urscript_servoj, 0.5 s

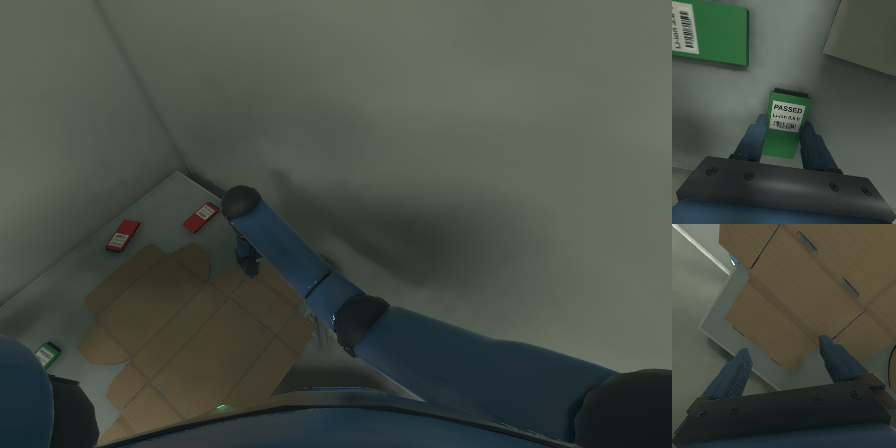R joints -46 34 67 0 -109 30, 444 158 48, -10 -10 -99, -28 96 -7, 94. L joints 80 40 51 0 -91 -21, 177 787 14, 0 0 -100, -86 51 0, 47. Torso joints 700. Base. Head 0 57. Camera 100 0 772, 54 0 -84, 0 -100 0
servoj([-0.7995, 0.5969, 1.1654, -0.0026, -1.9016, 0.5232]) # right
rq_move(0) # right
servoj([1.4047, 0.6995, 0.8825, 0.0049, -1.5817, -0.3652]) # left
rq_move(127) # left
set_torso([0.700])
set_base([0.000, 0.000, 0.0000])
set_head([0.0016, 1.0005])

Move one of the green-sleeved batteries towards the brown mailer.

servoj([-0.7986, 0.5957, 1.1680, -0.0022, -1.9025, 0.5224]) # right
servoj([1.4000, 0.6042, 1.2133, 0.0645, -1.7578, -0.4540]) # left
rq_move(152) # left
set_base([0.000, 0.000, -0.0004])
set_head([0.0029, 1.0002])
